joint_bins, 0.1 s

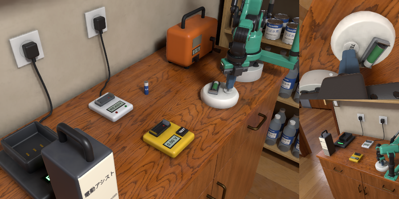R joints -16 2 147 -4 97 -34, 191 43 59, -10 -10 -99, 76 -65 -1, 0. Camera 952 360 565, -62 -53 -58, -64 77 -2

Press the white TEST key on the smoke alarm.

128 133 133 128 128 128 0
